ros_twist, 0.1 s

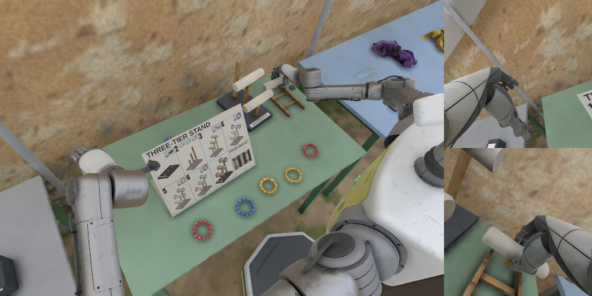R 656 -555 81, 34 -10 -94, 90 -27 35, 34, tips 14 23 134, 25 73 135, 7 74 135, -11 74 131. L 681 379 377, 37 0 -93, -93 0 -37, 104, tips 9 10 133, 25 -112 135, 6 -113 135, -11 -113 131. Base. Camera 217 466 1038, 33 -45 -83, -77 -64 4

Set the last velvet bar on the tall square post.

right_twist: {linear: {x: 0.047, y: 0.010, z: 0.196}, angular: {x: 0.01, y: -0.05, z: -0.14}}
right_gripper: {position: 0.019}
right_thumb: {thumb_x: 0.000, thumb_y: 0.000, thumb_z: 0.000}
right_index: {index_x: 0.000, index_y: 0.000, index_z: 0.000}
right_middle: {middle_x: 0.000, middle_y: 0.000, middle_z: 0.000}
right_ring: {ring_x: 0.000, ring_y: 0.000, ring_z: 0.000}
left_twist: {linear: {x: 0.000, y: 0.000, z: 0.000}, angular: {x: 0.00, y: 0.00, z: 0.00}}
left_gripper: {position: 0.104}
left_thumb: {thumb_x: 0.000, thumb_y: 0.000, thumb_z: 0.000}
left_index: {index_x: 0.000, index_y: 0.000, index_z: 0.000}
left_middle: {middle_x: 0.000, middle_y: 0.000, middle_z: 0.000}
left_ring: {ring_x: 0.000, ring_y: 0.000, ring_z: 0.000}
cmd_vel: {linear: {x: 0.000, y: 0.000}, angular: {z: 0.00}}
